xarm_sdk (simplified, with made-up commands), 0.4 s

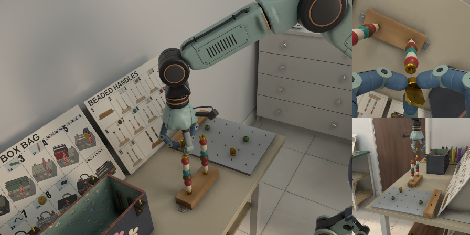R 530 242 1013, 0 0 -100, 34 94 0, 14, tips 0 -14 131, 14 7 132, -14 7 132. Base. Camera 231 906 1610, 35 -75 -56, -93 -36 -10
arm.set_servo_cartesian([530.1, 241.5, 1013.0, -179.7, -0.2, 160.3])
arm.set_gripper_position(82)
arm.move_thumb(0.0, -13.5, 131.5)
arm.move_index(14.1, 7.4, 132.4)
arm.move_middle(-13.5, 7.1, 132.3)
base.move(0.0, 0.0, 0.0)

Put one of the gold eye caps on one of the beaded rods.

arm.set_servo_cartesian([530.1, 240.8, 1010.0, -179.9, -0.3, 160.2])
arm.set_gripper_position(0)
arm.move_thumb(0.0, -11.3, 130.2)
arm.move_index(7.6, 4.6, 128.9)
arm.move_middle(-7.6, 4.5, 129.2)
base.move(-0.1, 0.0, 0.0)
